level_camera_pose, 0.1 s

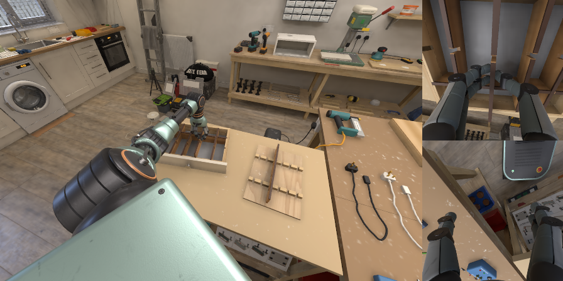R 313 660 -159, 6 100 -5, -66 7 75, 126, tips 0 -75 146, 12 74 147, -12 74 147. L -60 627 650, 5 100 -1, -98 5 19, 2, tips 0 10 145, 12 -9 147, -12 -9 147. Base. Head 49 45. Camera 721, 0 71 70, 100 0 0
R578665210506600495434507575126t500500500i500500500m500500500 L485657412505600499402505519002t500500500i500500500m500500500 B500500500 E500500

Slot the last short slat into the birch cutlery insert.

L485657413505600499402505519000t500479488i500517492m500517492
